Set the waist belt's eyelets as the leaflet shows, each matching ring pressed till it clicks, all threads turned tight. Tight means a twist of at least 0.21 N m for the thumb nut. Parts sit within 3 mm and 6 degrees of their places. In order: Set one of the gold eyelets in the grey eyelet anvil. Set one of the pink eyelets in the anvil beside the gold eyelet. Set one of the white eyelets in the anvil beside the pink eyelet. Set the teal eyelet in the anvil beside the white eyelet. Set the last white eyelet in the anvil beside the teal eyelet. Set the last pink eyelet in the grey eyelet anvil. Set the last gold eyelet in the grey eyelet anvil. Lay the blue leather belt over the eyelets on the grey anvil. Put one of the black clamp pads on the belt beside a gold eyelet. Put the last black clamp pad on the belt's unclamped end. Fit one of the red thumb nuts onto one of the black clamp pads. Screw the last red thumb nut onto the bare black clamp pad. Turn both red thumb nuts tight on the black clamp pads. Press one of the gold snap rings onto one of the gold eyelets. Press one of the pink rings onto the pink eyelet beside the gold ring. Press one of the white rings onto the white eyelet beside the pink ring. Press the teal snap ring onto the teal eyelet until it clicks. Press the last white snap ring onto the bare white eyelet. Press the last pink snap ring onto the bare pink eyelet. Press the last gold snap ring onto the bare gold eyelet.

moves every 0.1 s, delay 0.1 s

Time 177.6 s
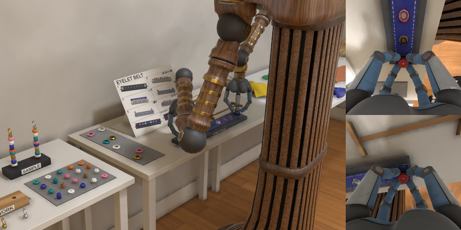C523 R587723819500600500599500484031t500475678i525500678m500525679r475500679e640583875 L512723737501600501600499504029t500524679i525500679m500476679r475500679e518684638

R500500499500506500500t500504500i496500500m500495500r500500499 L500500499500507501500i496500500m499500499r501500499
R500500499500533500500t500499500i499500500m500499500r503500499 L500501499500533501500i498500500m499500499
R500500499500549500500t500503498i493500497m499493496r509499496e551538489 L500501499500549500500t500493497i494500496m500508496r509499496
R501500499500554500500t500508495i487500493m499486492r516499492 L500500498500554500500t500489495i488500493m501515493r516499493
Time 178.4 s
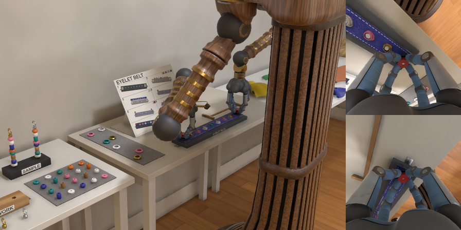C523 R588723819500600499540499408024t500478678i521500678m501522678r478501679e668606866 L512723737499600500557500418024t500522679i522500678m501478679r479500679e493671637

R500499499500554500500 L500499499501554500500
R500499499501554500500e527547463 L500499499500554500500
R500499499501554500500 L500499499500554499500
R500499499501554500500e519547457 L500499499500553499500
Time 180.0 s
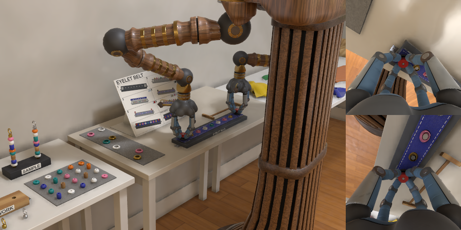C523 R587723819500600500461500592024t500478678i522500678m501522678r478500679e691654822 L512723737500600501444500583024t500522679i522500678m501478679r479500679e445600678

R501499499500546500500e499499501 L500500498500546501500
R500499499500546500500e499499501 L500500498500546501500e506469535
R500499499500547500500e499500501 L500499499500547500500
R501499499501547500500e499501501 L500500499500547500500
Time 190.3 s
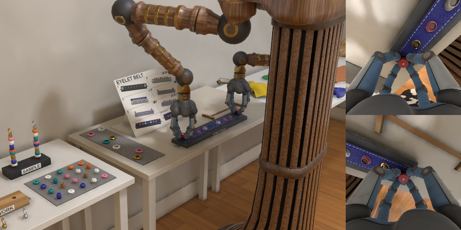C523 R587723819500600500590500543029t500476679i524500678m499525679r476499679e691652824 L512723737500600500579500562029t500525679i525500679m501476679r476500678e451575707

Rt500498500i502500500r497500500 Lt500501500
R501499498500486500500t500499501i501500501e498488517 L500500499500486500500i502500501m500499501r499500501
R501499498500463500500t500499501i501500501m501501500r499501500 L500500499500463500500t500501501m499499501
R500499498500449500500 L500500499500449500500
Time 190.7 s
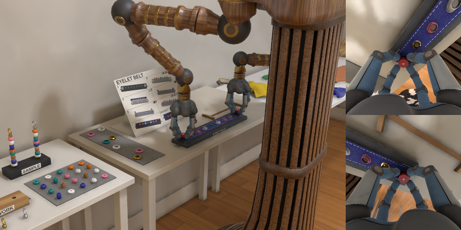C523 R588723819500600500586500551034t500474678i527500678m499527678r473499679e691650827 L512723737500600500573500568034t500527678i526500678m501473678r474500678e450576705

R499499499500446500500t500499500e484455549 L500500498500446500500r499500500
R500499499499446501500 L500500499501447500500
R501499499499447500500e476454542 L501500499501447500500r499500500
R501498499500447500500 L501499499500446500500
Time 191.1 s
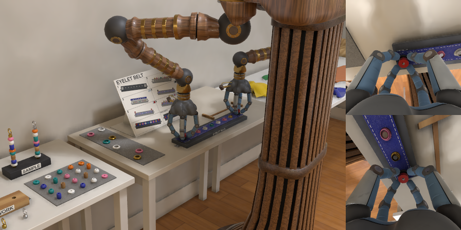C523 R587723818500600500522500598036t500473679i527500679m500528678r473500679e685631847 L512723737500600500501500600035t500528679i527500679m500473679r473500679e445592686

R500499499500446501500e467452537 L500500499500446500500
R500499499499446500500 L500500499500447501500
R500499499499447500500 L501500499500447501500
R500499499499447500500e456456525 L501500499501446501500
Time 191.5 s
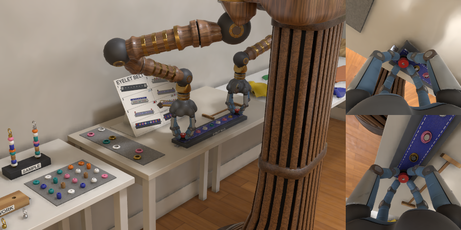C523 R587723818500600500442500581036t500472679i527500679m500528678r473500679e670610864 L512723737501600500426501568035t500528679i527500679m500473679r473500679e447610668

R501499499500446500500 L501500498501446500500
R500499499500446500500e448458518 L500500498500447500500
R500499498500447500500 L500500499500447500500e526546472
R500499499500449500500e461472508 L501500499500448501500
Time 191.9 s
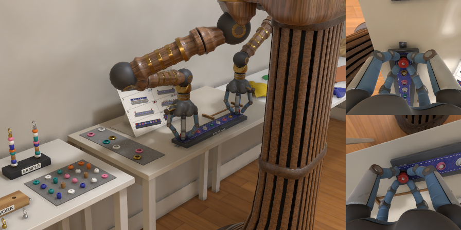C523 R587723818500600500401500511036t500472679i527500679m500528678r473500679e650591873 L512723737501600500400501490035t500528679i527500679m500473679r473500679e454629653

R501499499500451499500e483489503 L501500499500451500500
R502499499500453499500e496498501 L501500499500453500500
R501499499500454500500e497500500 L501500499500454501500
R500499499500454500500e499499501 L501500499500454501500
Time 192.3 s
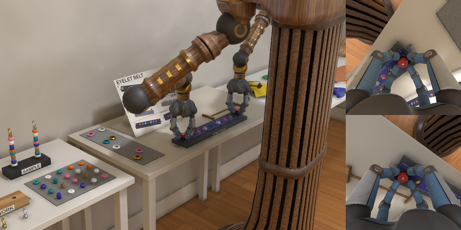C523 R587723818500600500421500439036t500472679i527500679m500528678r473500679e641584875 L512723737501600501436501423035t500528679i527500679m500473679r473500679e468648642

R500499499500453500500e499500500 L500500499500453500500
R500500499500453500500e499501500 L500500500500453500500
R500500499500453500500e498501500 L501500499499454500500
R500500499500453500500e500500501 L501500499499454500500
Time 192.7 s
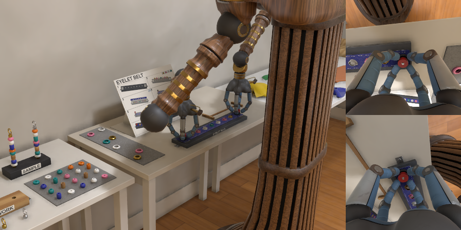C523 R587723818500600500482500402036t500472679i527500679m500528678r473500679e640584875 L512723737500600501504501400035t500528679i527500679m500473679r473500679e485664636

R500499499500454500500e500501500 L501499499500454501500
R501499499500454500500e499500500 L501499499500454501500
R501499499500453501500e499500499 L500500499500453500500
R500500499500453501500e500500500 L500500499500453500500
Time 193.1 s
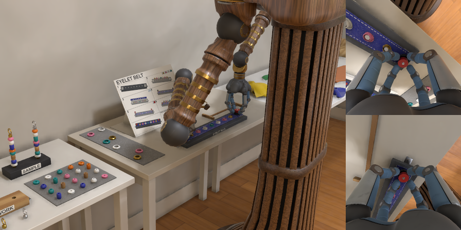C523 R587723818500600499552499414036t500472679i527500679m500528678r473500679e640584875 L512723737500600500569500427035t500528679i527500679m500473679r473500679e504677636

R500499499500453500500t500501500i499500500m500499500r501500500e498500500 L500500499499454501500t500498500i498500500m500501500r501500500
R500499498501453500500t500504500i495500500m500496500r504500500e498502500 L501500499499454500500t500495500i495500500m500505500r504500500
R500499499500454500500t500504500e499500500 L501500499500454500500t500495500i494500500
R501499499500465500500t500504500i495500500m500496500r504500500e500499500 L500499499500464501500t500495500i494500500m500505500r505500500
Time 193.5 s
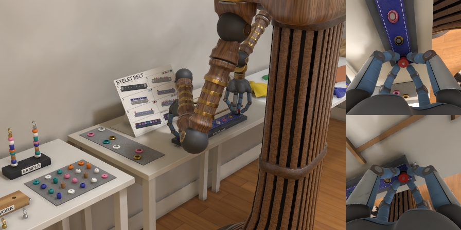C523 R587723818500600500596500471034t500474679i526500679m500527679r474500679e640584875 L512723737501600500600499492032t500526679i526500679m500474679r474500679e522686639

R500499499500483501500t500504500i500499500m500495500r505500500 L500499499500484501500t500499500i497500500m500505500r505500500
R500500498500508500500t500499500r505500500e514511498 L500500498500509500500i499499499m500500499r502500500
R500500498500535500500t500502499i496499498m500498499r503500499 L500500498500535500500t500494497i491499495m500507496r507500496
R500500499500551500500t500506497i487500495m499491495r508499495 L501500499500550500500t500489495i484500492m500513493r512499493
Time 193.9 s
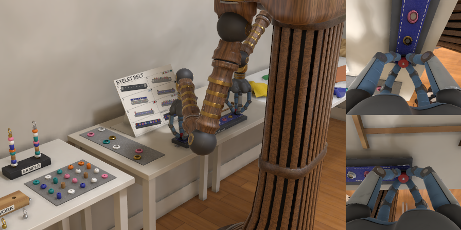C523 R587723818500600499600500496027t500477679i525500679m501523679r477501679e643585875 L512723737500600500599500517027t500524680i523500680m500477679r477500680e527687640

R500500499500555500500t500511495i481501491m498485492r514499492 L501500499500554500500t500486493i479501489m501518491r517499490e458483493
R500500499501555500500t500512494i480501490m498483491r517499491 L500500498500554500500
R500499498501554500500i482501490m499483491e544548474 L500499498501554500500i481502490
R500499498501554500500 L500499498501554500500
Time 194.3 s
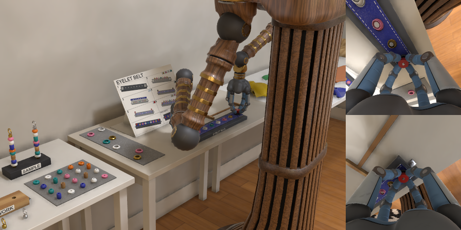C523 R587723819500600499566500425024t500478678i522500679m500522678r478500678e664603868 L512724737500600500581500441024t500521679i522499679m499478678r478500678e508679637

R500499498500555500500r516499491 L500499498500554500500i481503490e451469502
R500499498500555500500 L500499499500554500500
R500499498501554500500e527548461 L500499498500553499500
R500499498501554500500 L500499498500553499500
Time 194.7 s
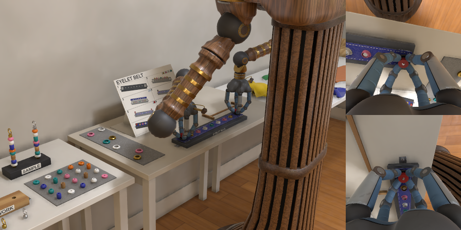C523 R587723819500600499489499401024t500478678i522500679m500522678r478500678e681623854 L512724737499600500510500400024t500522679i521500679m499478678r478500678e486665637

R500499498500554500500 L500499498500554500500
R500499498500554500500e513547453 L500499498500554500500
R500499498500555499500 L500499499500554500500i481503490m503517491
R500499498500553499500 L500499498500552499500
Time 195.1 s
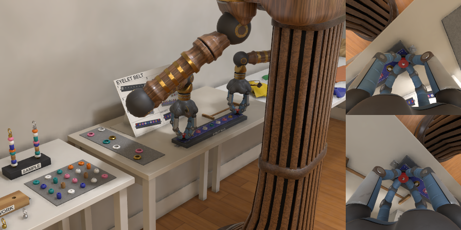C523 R588724819500600499419499441024t500478678i522501679m500522678r478500678e690643834 L512724737499600500433500426024t500522679i522500679m499478678r478500678e466647644

R500499498501550500500e500521475 L500499498500549499500e475461520
R500499498501548500500e498505494 L500499498501547500500
R500499498500547500500e497501501 L500499498501547500500
R500499498500547500500i483500491m502484491r517501491e498501502 L500499498500547500500
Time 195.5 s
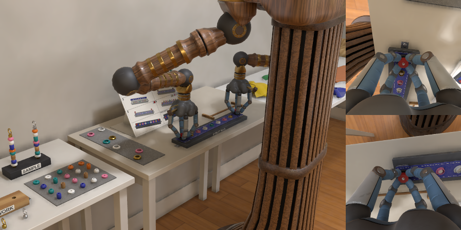C523 R587724819500600500401500516024t500478678i522501679m499522678r478499678e692654822 L512724737500600500400500494024t500522679i522500679m500478678r478500678e454629654

R500499498500547500500e498501501 L500499499500546500500
R500499499500546500500e498500501 L500499498500546500500
R500499498500546500500e499500501 L500499498500547500500
R500499498500547500500e499500501 L500499498500547500500
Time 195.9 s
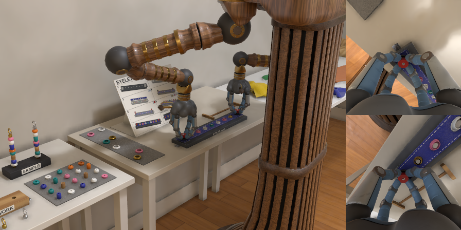C523 R587724819500600500437500578024t500478678i522500679m500522678r478500678e691654822 L512724737500600500422500562024t500522679i522500679m500478678r478500678e447612667

R500499499500547500500e499500501 L500499498500546500500
R500499499500547500500e499501501 L500499498500546500500
R500499498500547500500e500501501 L500499498500546499500
R500499498500547501500e500500501 L500499498500547499500
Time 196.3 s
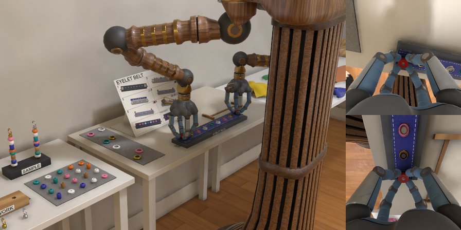C523 R587724819500600500505500600024t500478678i522500679m500522678r478500678e691654822 L512724737499600500483500598024t500522679i522500679m500478678r478500678e445596682

R500499498500547500500e500500501 L500499498500547500500
R500499498500547500500e498500501 L500499498500546500500
R500499498501547500500e499500501 L500500499500546500500
R500499498501537500500e499501501 L500499498500537500500
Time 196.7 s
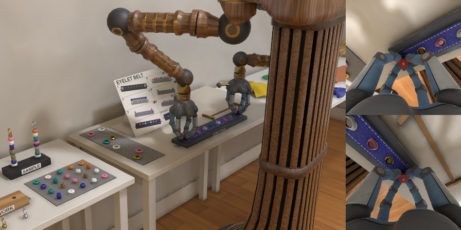C523 R587724819500600499570500571024t500479678i522500679m500522678r478501678e691654822 L512724737500600500552500585024t500522679i522500679m500478678r478500678e448582698

R500499499500518500500 L500499498500519500500
Ri483501491m500483490r516499491
Li481504490
R500499498500500500500
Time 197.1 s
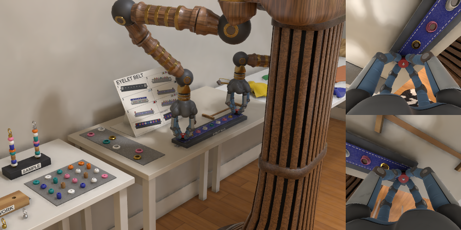C523 R587724819500600500590500543024t500479678i522501679m500522678r478501678e691654821 L512724737500600501579500562024t500522679i522500679m500479678r478500678e450575706

Rt500506497i490500495m500490495r509499495e499497505 Lt500493497i489502495m501509496r509500496
Rt500501500i499500500m500499500r501500500e498493510 Lt500499500i499500500m500501500r501500500
Rt500499500i501500500m500501500r499500500 Lt500501500i501499500m500499500r499500500
Rt500498500i501500500m500501500r499500500e499497505 Lt500501499i501500499m500498499r499500499
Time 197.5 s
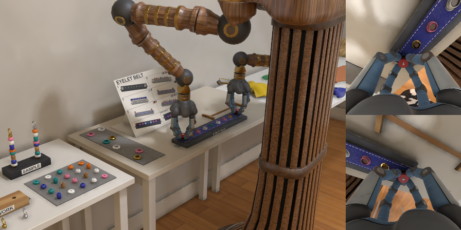C523 R587724818500600500590500543025t500478678i523501679m500523679r478500678e691653823 L512724737500600500578500562025t500523680i523501680m500478679r478500679e450575706

Rt500498499i502500499m500501499r498500499 Lt500502499i502500499m500498499r498500499
Rt500497500m500502500r497500500 Lm500497500r497500500
Ri503499500m500503500r497500500 Lt500504500i504500500m500497500r496500500
Ri502499500m500502500 Lt500503500r498500500
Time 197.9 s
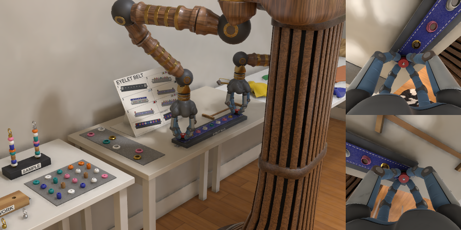C523 R587724818500600500590500543029t500476678i525501679m500525678r476501678e691652824 L512724737500600500578500562029t500525679i525501679m500476678r476500678e450575706

Rt500499500 Lm500498500r499500500
Rt500499500i501500500r499500500
R501499500500490500500t500499500 L501500499500490500500r499500501
R501499499500468500500t500499500 L501500499500470500500
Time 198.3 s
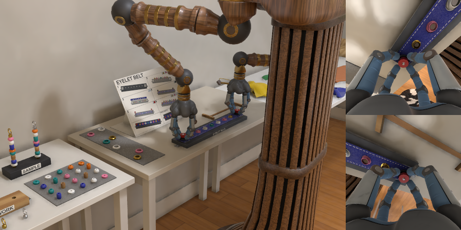C523 R587724818500600499590500543034t500474678i527500679m500527678r473501678e691652824 L512724737500600500578500562035t500528679i528501679m500473678r473500678e450575706

R500499498500451500500 L500500499500455500500
R499499499500446500500e484456550 L499500499500450500500
R500499499500446501500 L500500498501450500500
R500499499500447501500e477453543 L501500498501450500500
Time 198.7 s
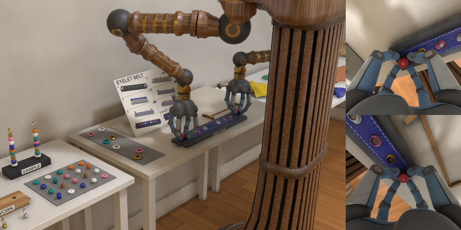C523 R587724818500600500555500584035t500473678i527500679m500527678r473501678e687637841 L512724737500600500538500592036t500528679i528501679m500473678r472500679e446586693

R501499498499447500500 L501499499500450500500
R501499499499447500500 L500500499500450500500
R500499500500447500500e464454534 L500500499500450500500
R500499499500446500500 L500500498500451501500
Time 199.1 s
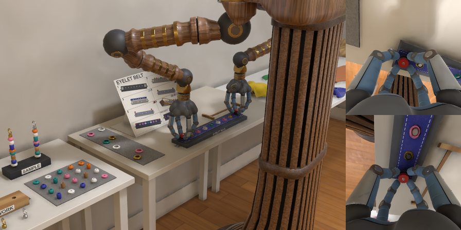C523 R587724818500600500465500594035t500473678i527500679m500527678r473501678e676617859 L512724737501600500453500588036t500528679i528501679m500473678r472500679e445603675

R500499499499446500500 L500500498500451501500
R500499499499447500500e453456523 L501500499501450500500e515542467
R501499498500447500500 L501500499500450500500
R501498498500447500500 L501500499500450500500
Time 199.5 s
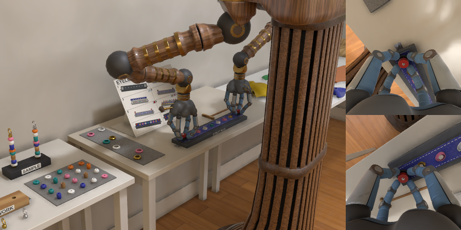C523 R587724819500600500411500546035t500473678i527500679m500527678r473501678e657597871 L512724737500600500408500539036t500528679i528501679m500473678r472500679e450621659

R500498499500448500500e458469509 L501500499500451501500
R500499499500451500500e476484504 L501500499500454501500
R501500499500453499500e493496502 L501499499500457500500
R501500499500454500500e499501500 L501500499500457500500
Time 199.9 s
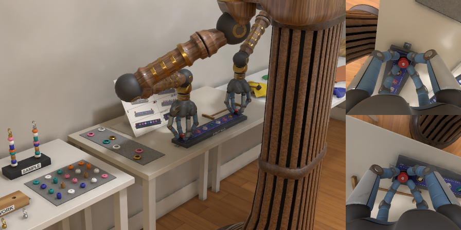C523 R587723818500600500409500458035t500473678i527500679m500527678r473501678e641584875 L512724737500600500410500456036t500528679i528501679m500473678r472500679e460638648

R501500499500454500500e499500500 L501500499500457501500e531537484
R500499499500453500500e497500500 L500500499500457501500
R500499499500453500500e498500500 L500500499500457500500
R500499499500454500500e499500500 L500500499500457500500
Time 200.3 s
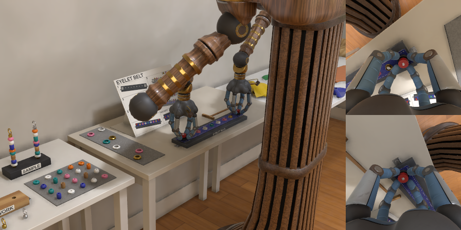C523 R587724818500600500460500408035t500473678i527500679m500527678r473501678e641584875 L512724737500600500457500410036t500528679i528501679m500473678r472500679e474654640

R500499499500454500500e500501500 L501500499500457500500
R501500499500453500500t500503500i496500500m500497500r503499500e498501500 L501500499500457500500
R501500499500453500500t500504500i495500500m500496500r504499500e500502500 L501500499499456501500
R500499499500456501500t500504500i495500500m500496500r504500500e501500500 L500499499499456501500t500498500i497499500m500501501r503500500
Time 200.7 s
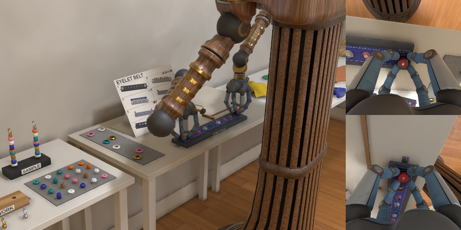C523 R587724818500600499531499405034t500473678i527500679m500527679r473500678e640584875 L512724737501600501523501403036t500528679i528501679m500473678r472500679e491668635

R500499499500472501500t500504500i495500500m500495500r504500500e499499500 L500500499500454500500t500495500i494499500m500504501r505500500
R500499498501492500500t500499500i500499499m500495500r504500500 L501500499500454500500t500495500i494500499r506500500
R500499498501519500500t500502499i496499498m500497499r503500499 L501499499500470501500t500495500i493500500m500506500r506500500
R500500499500543500500t500507497i488499494m500491495r509500495 L500500499500492501500t500495500i498500499m500506499r506500499
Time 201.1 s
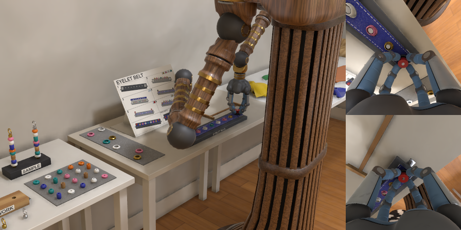C523 R587723818500600500567500426027t500476679i524501680m500523680r477500679e641584875 L512724737501600501581500441029t500524679i524500680m500475680r476500679e509680636

R501500500500553500500t500512494i481501490m499485491r514500492 L500500499500519500500t500498499i496499498m499504498r504500498
R501500499500554500500t500512494i481501490m499484491r515499491e551545480 L500500499500540500500t500494496i490499494m499509494r510500494
R500499498500554500500m500484491r516499491 L500501499500549500500t500490494i483500491m500516491r516500491
R500499498501554500500 L500500499500551500500t500488494i481501490m501519490r519500490
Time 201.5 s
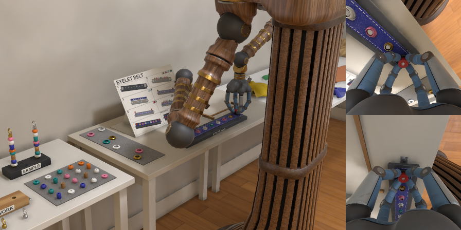C523 R587724819500600499500499400024t500478678i522500678m500522678r478500678e661601869 L512724737500600500567500425025t500522679i523500679m500477679r478500679e503677636

R500499498501553500500r515499492 L500499498501551500500m501518491e454468504
R500499498500553500500i483501491 L500499498501551500500t500489494
R500499498500554500500 L500499498500551500500
R500499498501554500500 L500499499500550500500
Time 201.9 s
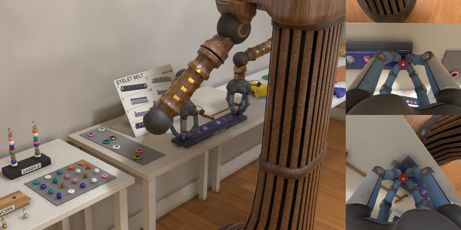C523 R587724819500600499426499433024t500478678i522500679m500522678r478500678e679621856 L512724737500600500494500400024t500521678i522500679m500478679r478500679e482662638

R500499498501553500500e522547456 L500499499500550499500
R500499498500553500500 L500499498500550499500e466461516
R500499498500554500500i483503491r515498492 L500499498500550500500
R500499498501553500500 L501499498500550500500
